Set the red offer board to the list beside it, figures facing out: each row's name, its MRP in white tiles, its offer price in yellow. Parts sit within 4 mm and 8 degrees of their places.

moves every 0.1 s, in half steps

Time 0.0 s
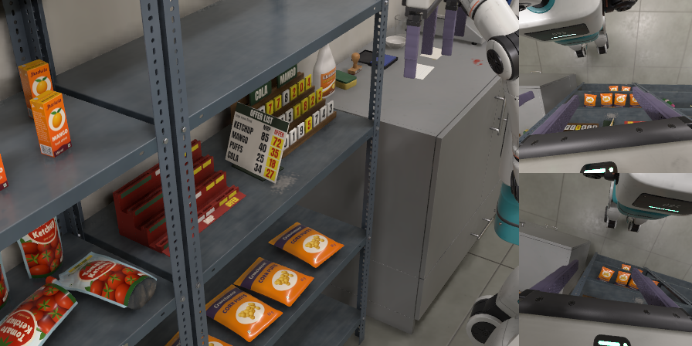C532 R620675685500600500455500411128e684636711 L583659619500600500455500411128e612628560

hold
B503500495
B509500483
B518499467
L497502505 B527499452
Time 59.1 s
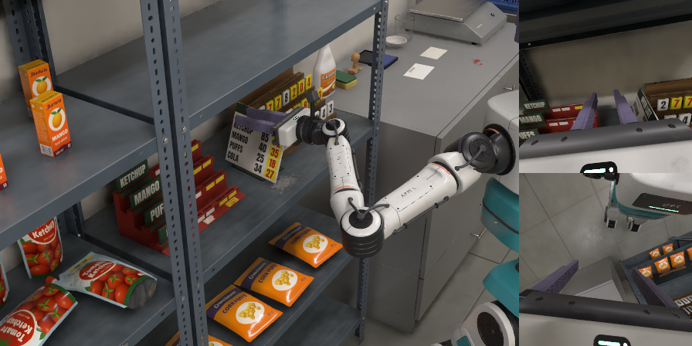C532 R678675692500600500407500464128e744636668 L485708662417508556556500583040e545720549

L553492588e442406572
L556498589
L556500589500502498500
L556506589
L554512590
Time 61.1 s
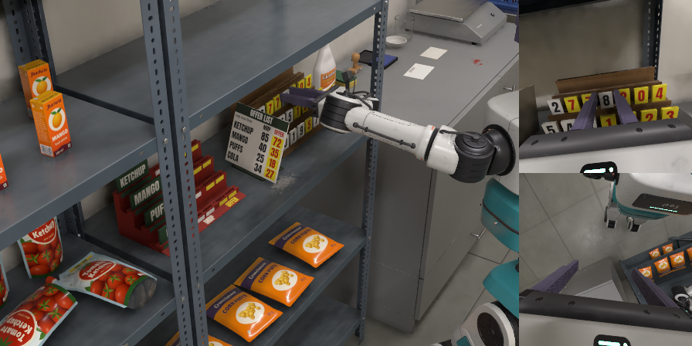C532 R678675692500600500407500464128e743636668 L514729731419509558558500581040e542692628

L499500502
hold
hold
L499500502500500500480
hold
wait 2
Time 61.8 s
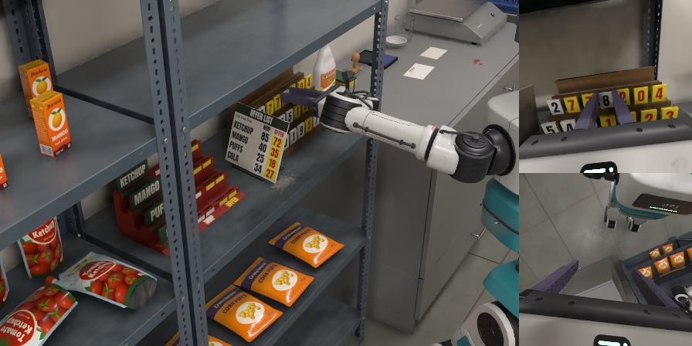C532 R678675692500600500407500464128e743636668 L514729731419509558558500581031e542692629

L498502500
hold
L498498500
L498480500
L500462500
L510458491
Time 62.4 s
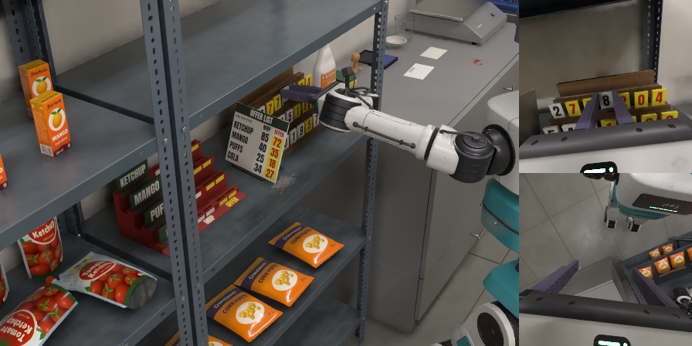C532 R678675692500600500407500464128e743636668 L513724731419509558558500581031e542691628

L520470481
L514476467
L503476454
L483466434499500502500
L467460420
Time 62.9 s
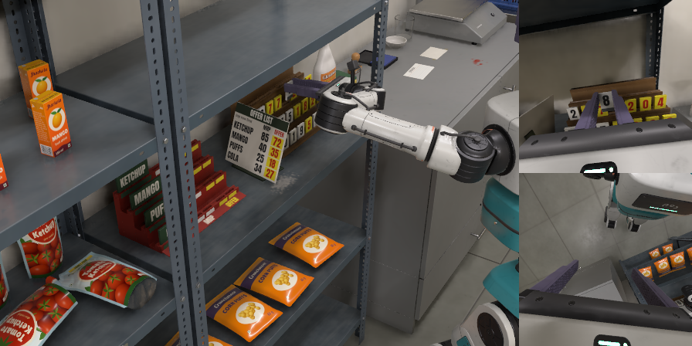C532 R678675692500600500407500464128e743636668 L515716720419509558559501581031e537687617

L461456411499500502500
L460456409e478502390
L459458409498498500500e487508390
L456460408498498500500
L452466407499500502500
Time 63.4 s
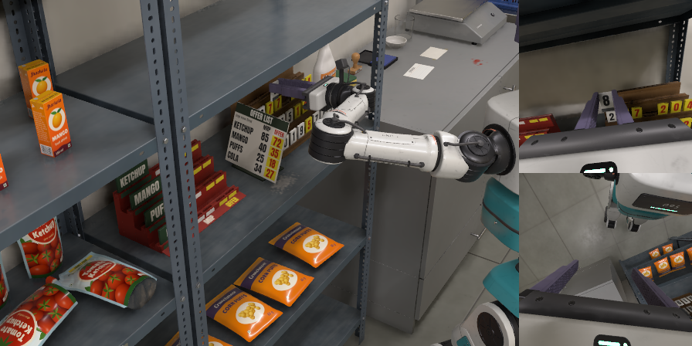C532 R678675692500600500407500464128e744636668 L504705695419509558558503581031e532690586

L448472408499500502500
L444482409499500502500
L440490410499500502500
L433500414497498503500
L429506417e541566432
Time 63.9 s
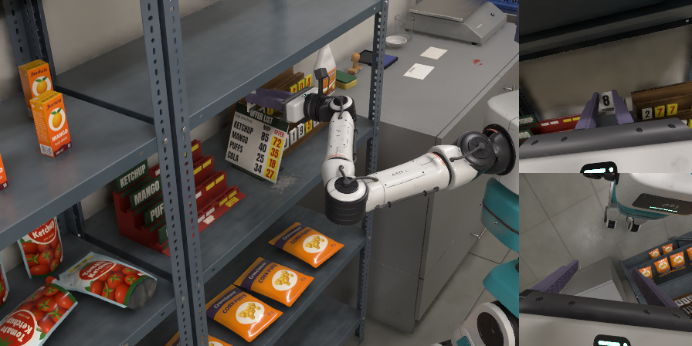C532 R678675692500600500407500464128e744636668 L489700672419509558559505581031e539708557

L424512420
L421516425499500502500
L418522430e533528461
L417522432499500502500e528520470
L415522433e521508476
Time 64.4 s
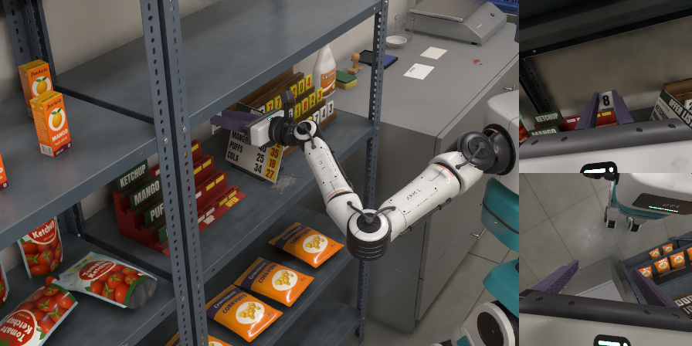C532 R678675692500600500407500464128e744636668 L465705650419508558558508581031e549719544

L415524433498500500500e514494480
L415524435496498501500e505488488
L418522436e500482494
L425522447499500502500e494474500
L434520459499500502500e491474504
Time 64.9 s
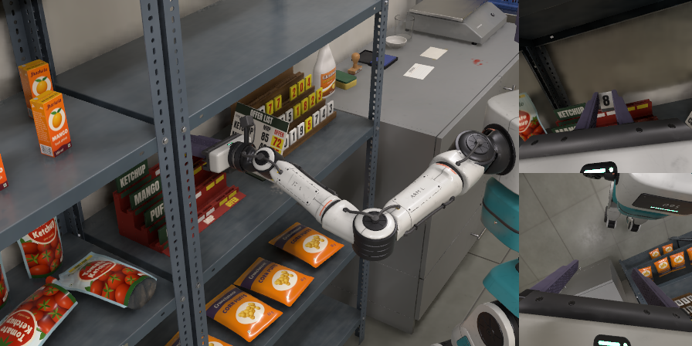C532 R678675692500600500407500464128e744636668 L442711632419509558558510581031e550715541

L446518483
L459514502
L479510505
L494502501
hold
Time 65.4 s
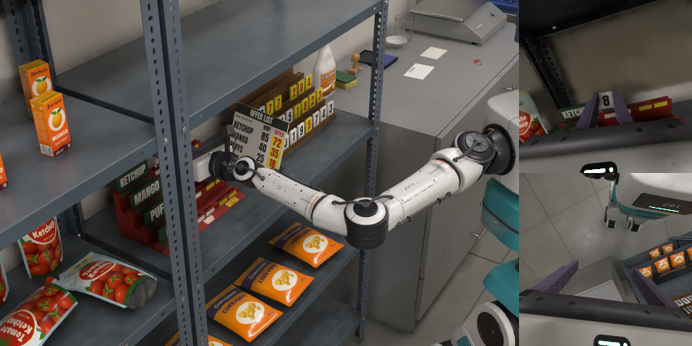C532 R678675692500600500407500464128e744636668 L433715631418508557558511581031e546712545

hold
L493504506
L486508512
L488508511500500498500
L491508506
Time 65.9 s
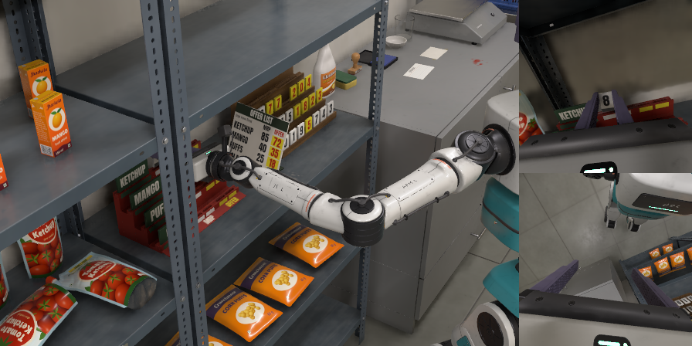C532 R678675692500600500407500464128e744636668 L431716633419509557558511581031e545711547

L494510501
L499512502
L503510503
hold
L500506500509500494500
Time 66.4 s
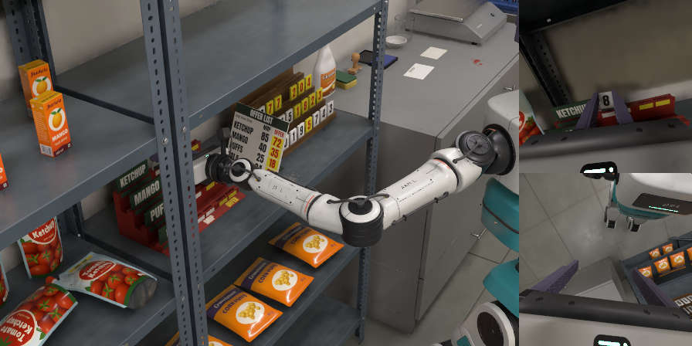C532 R678675692500600500407500464128e744636668 L430718633418509557558511581031e544713548

L497508497517500487500
L497510497514500490500
L500508498
L500504500
hold
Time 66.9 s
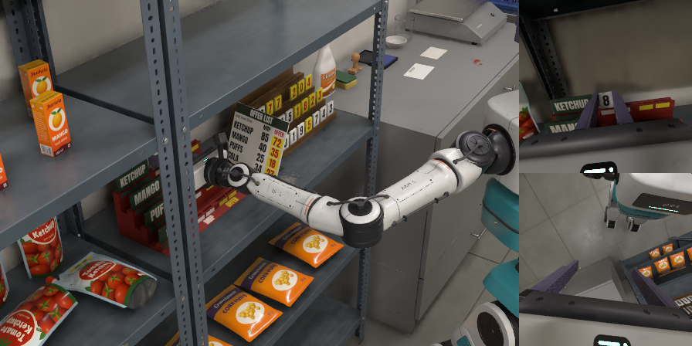C532 R678675692500600500407500464128e744636668 L430720632419509558558500582031e544713548

hold
L500502500500502500510
L500502500500502500509
hold
hold
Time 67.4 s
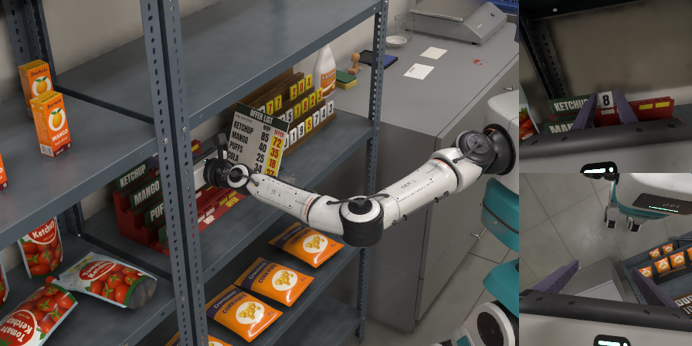C532 R678675692500600500407500464128e744636668 L430720632419509558559500581041e544713548

L502500500
L516496498
L532494498
L550488510e522534480
L563480529e521542486
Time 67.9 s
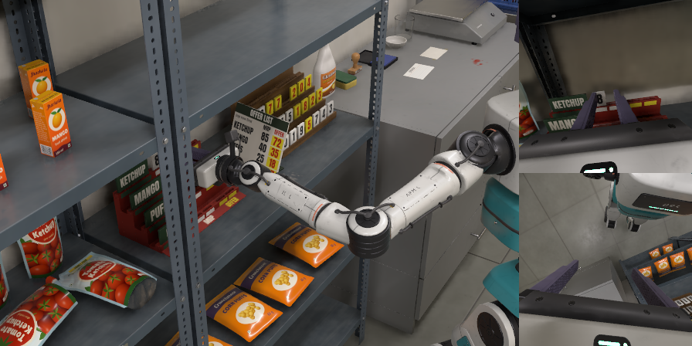C532 R678675692500600500407500464128e744636668 L437719633419509558558500581040e548717544

L575476543e517540494
L583474549e512532499
L587470552500500500500e507524502
L587470552e500516508
L586474553e495508512
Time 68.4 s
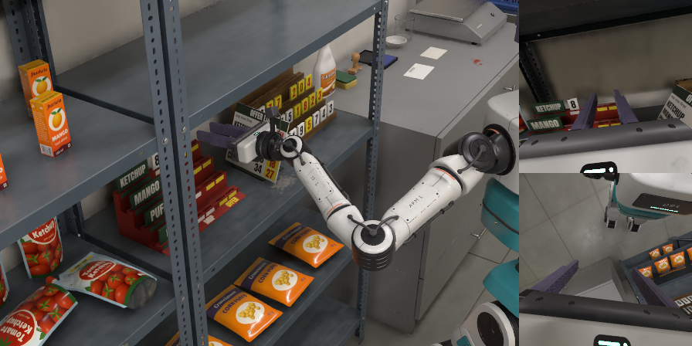C532 R678675692500600500407500464128e743636668 L462711647419509558558500581040e551725544

L585476557e486498518
L582478564e475486525
L579480567
L574486572e458442539
L569492577e453416549
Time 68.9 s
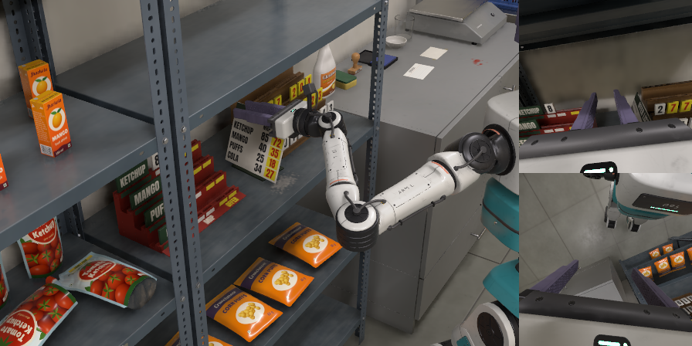C532 R678675692500600500407500464128e743636668 L484705665419509558558500581040e543718552

L564496583e452410564
L563500587
L561508588
L560516584e473440606
L559528580e484454607
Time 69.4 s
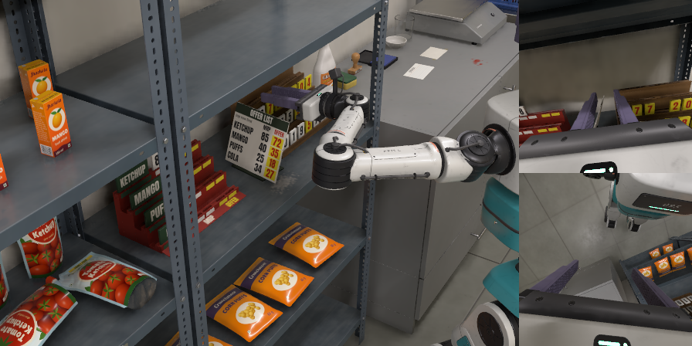C532 R678675692500600500407500464128e744636668 L502708689419509558558500581040e532696576

L556544576
L553554569
L548570560
L545578555
L539580550
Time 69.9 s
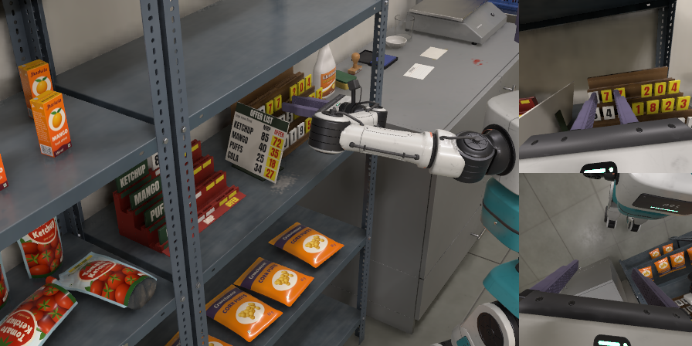C532 R678675692500600500407500464128e743636668 L515726706419509558558500581040e533692605

L534572543e517518576
L526558537e518514562
L508538531
L488522528
L479508522
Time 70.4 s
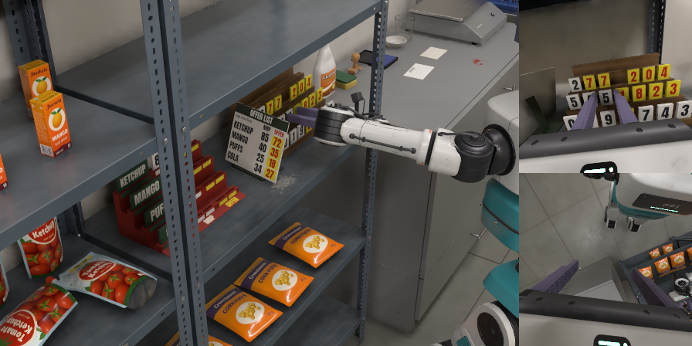C532 R678675692500600500407500464128e743636668 L518737715419509558558500581040e537696620

L479502516
L488500509
hold
hold
hold
L500500500500500500480
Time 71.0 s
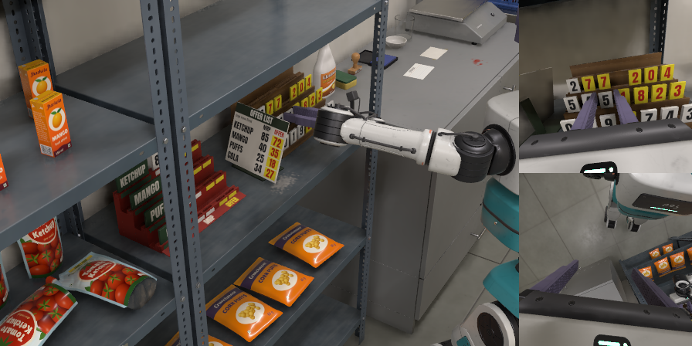C532 R678675692500600500407500464128e743636668 L516737717419509558558500581040e537697620

hold
hold
hold
hold
hold
L498488500
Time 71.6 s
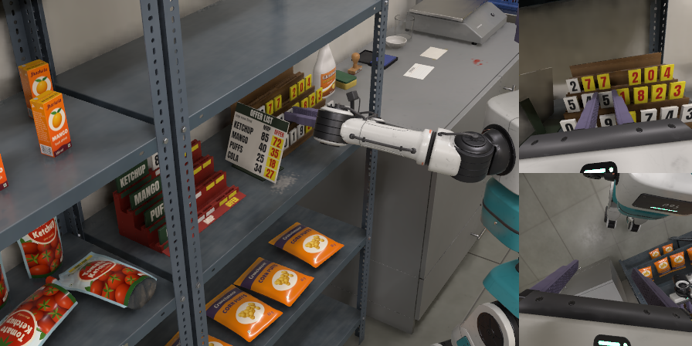C532 R678675692500600500407500464128e743636668 L516737717419509558558500581031e537697620

L498470500
L505460497
L514466490
L516472482
L512472474
